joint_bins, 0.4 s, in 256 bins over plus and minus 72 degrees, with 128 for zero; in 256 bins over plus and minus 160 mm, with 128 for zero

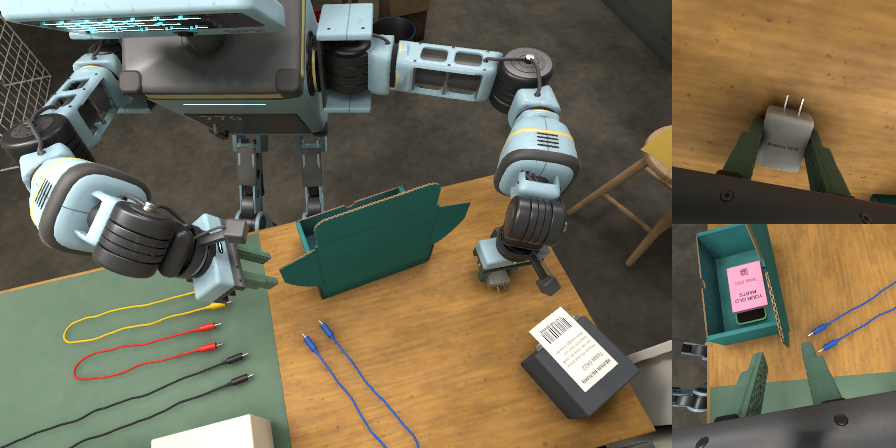R joints 138 -3 -86 53 -53 82 -54, 537 141 200, -20 50 -84, 92 39 2, 35. L joints 130 84 -98 95 91 -91 25, 447 551 12, -1 0 -100, 24 -97 0, 40. Torso joints 331. Base. Camera 769 305 763, -49 -9 -87, -7 100 -7

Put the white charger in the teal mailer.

128 128 128 128 128 128 128 81 130 128 130 128 128 124 128 82 128 128 128 128
